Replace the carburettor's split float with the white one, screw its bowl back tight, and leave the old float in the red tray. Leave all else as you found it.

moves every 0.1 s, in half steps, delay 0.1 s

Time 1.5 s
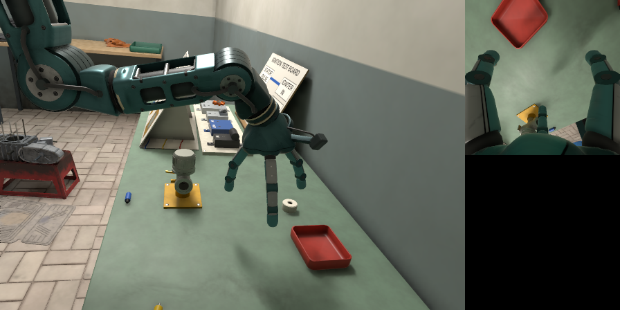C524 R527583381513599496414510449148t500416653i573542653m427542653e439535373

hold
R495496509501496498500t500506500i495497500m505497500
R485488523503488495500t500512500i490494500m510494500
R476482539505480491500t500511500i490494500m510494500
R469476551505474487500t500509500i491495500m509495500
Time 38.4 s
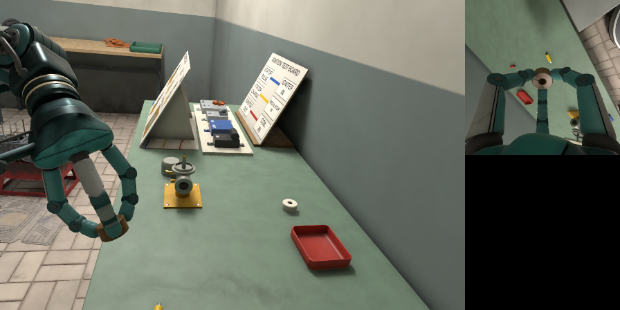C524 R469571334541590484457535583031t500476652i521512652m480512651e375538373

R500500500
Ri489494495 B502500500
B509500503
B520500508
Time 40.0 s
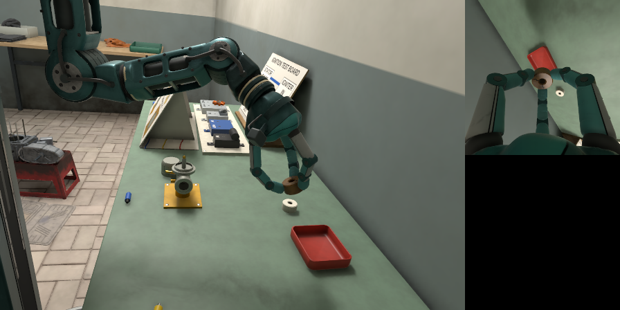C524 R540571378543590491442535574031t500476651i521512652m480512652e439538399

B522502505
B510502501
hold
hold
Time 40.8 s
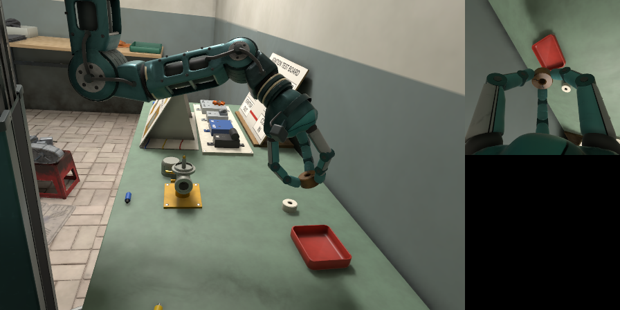C524 R544571381544590492442535573031t500476651i521512652m480512652e444538401

hold
hold
R510510498501500508500 B500500500
R524526499503500518500
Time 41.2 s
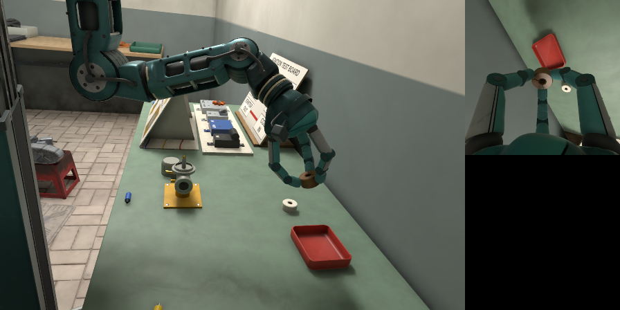C524 R545572381542591492441534573031t500476651i521512652m480512652e446538401

R538538498505500525500
R545546496505500531500i488494494m511494495
R545548494507500532500t500509497i486493493m513493494
R543548492508500533500t500510496i484492492m514492493
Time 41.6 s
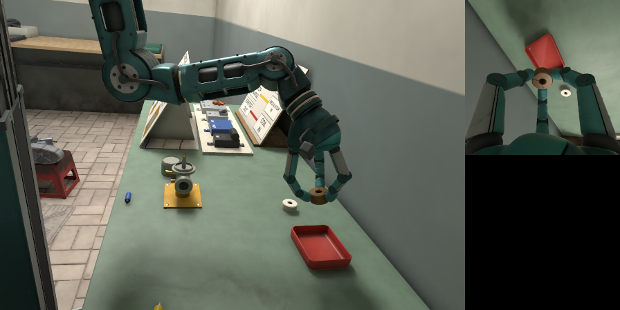C524 R553582381521598496435517574031t500476652i520512652m480512652e464536400

R542552494507500532500t500511496i484492492m515492493
R538554495505500528500i484492492
R524552497503500518500i484492492
R510544498
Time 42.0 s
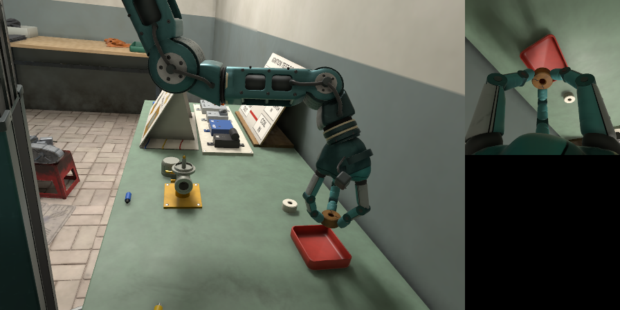C524 R560592380502600500434501575031t500476652i520512652m480512651e480530398

R500526500
Rt500509497i486493494m512493495
Rt500507498i489494496m510494496
hold
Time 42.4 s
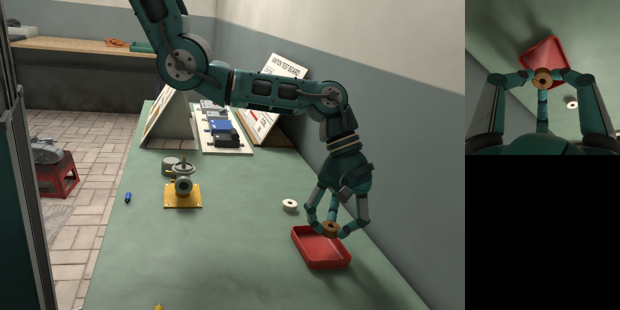C524 R561596379501600500434500575031t500476652i520512652m480512652e484528398

R500504500i489494495
R499516504i488494495
R495530509
R496536507
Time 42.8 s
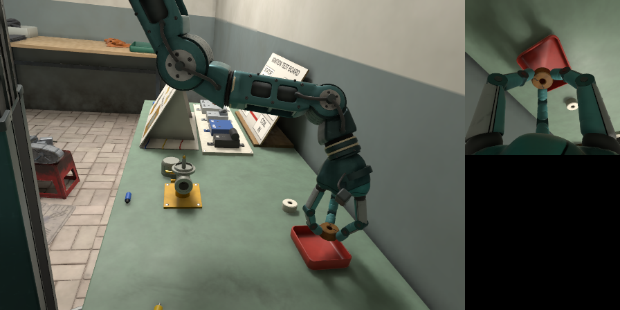C524 R560600380501600500434500575031t500475652i521512652m480512652e484528398

R497536503t500506498i491496496m508496497
R499532502t500502499i497499499m503499499
R500528500t500499500i501500500m499500500
R500516500t500499500i501501500m499501500
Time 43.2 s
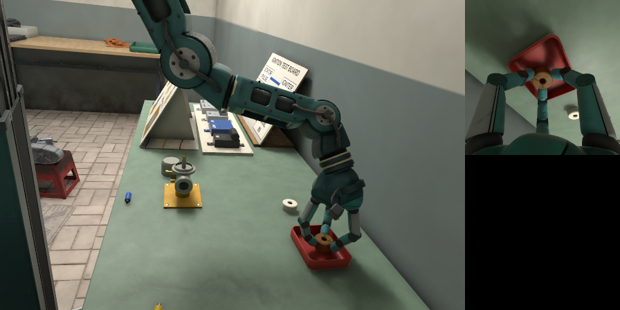C524 R560607381501600500434500575033t500475652i521512652m479512652e485527398

R500504500t500498500i501501500m498501500
Rt500497500i502501500m498501500
Rt500496500i503502500m497502500
Rt500498500
Rt500499500m498501500
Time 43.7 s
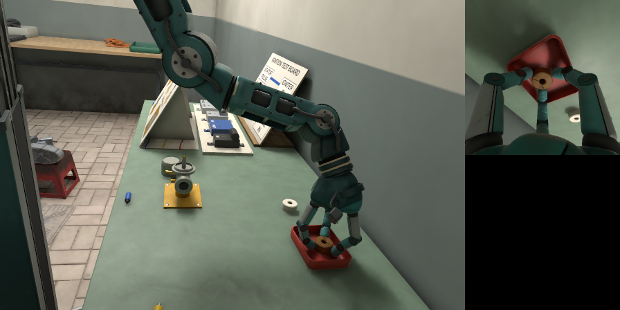C524 R560608381501600500434500575040t500471652i524514652m476514652e486527398

R500478500m498501500
R500450500t500499500
R498426509500496500500
R494416519502490501500t500498500i502501500m499501500
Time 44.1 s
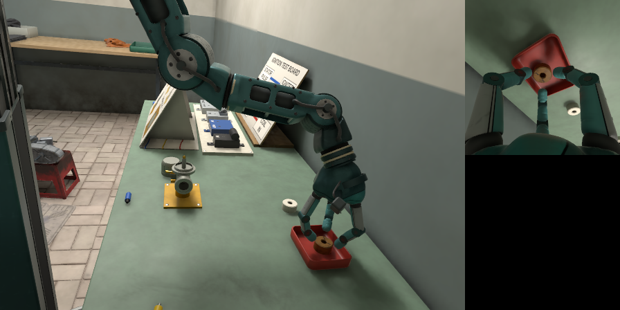C524 R560598381501600500433501574043t500470652i525515652m474515652e482529399

R486438541500480503500
R481474563499470502500t500498500i502501500m498501500
R478496573500466500500
R478502576502464501500t500498500i502501500m498501500
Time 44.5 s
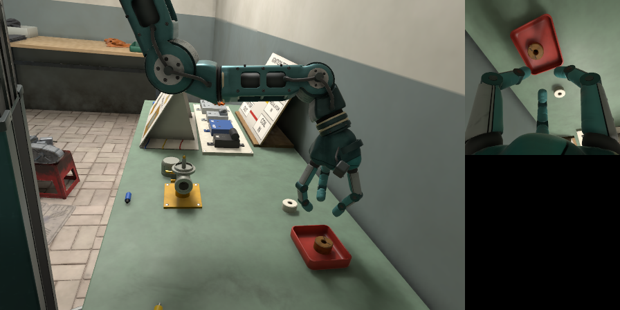C524 R557590391501600500422501562047t500468652i527516652m473516652e477531401

R478504576502464501500t500499500
R478504576500464500500t500498500i502501500m498501500
R476510574500466500500t500499500
R477518570502468501500
